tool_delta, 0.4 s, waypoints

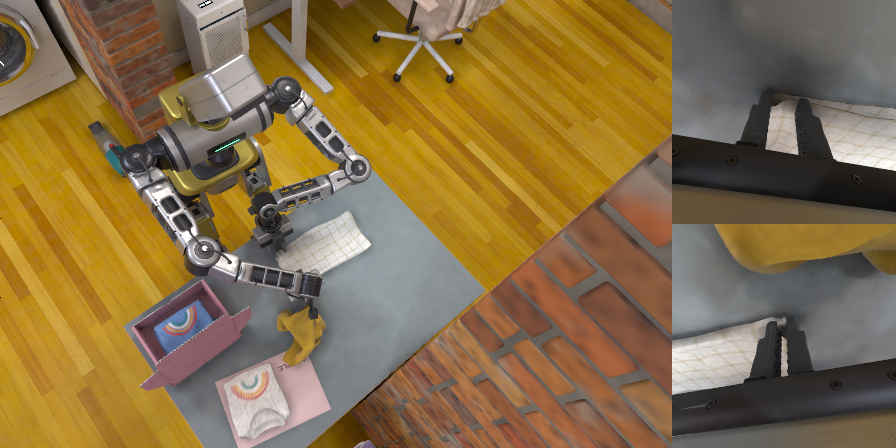R 13 1530 499, -13 94 31, -85 6 -53, 8. L -52 1530 609, 18 94 -29, 85 0 53, 25. Base. Camera 1546, 8 90 42, 100 -8 0

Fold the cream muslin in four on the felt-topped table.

R501500503500500500497 L501503503501500500489 B500500500
